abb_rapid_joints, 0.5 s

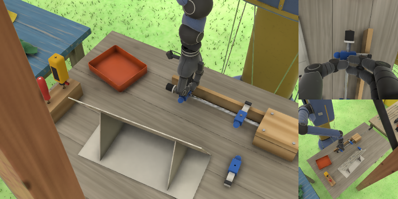R joints 114 18 -123 108 -59 14 -11, 712 -18 85, -1 0 -100, -99 -15 0, 0, tips 0 -11 158, 15 8 160, -15 5 159. Torso joints 681. Camera 1431 461 1043, -47 -44 -76, -65 76 -4
MoveAbsJ [113.5,17.9,-123.1,107.7,-59.2,14.0,-11.5], vmax, fine, tool0;
g_MoveTo 0.0;
Set_thumb [0.0,-10.7,158.4];
Set_index [15.2,8.1,160.1];
Set_middle [-15.2,4.9,158.7];
Set_torso [680.7];

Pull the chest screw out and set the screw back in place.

MoveAbsJ [112.9,16.0,-122.0,107.1,-59.6,14.0,-9.9], vmax, fine, tool0;
Set_thumb [0.0,-8.5,157.0];
Set_index [15.2,3.1,157.1];
Set_middle [-15.2,4.8,158.5];
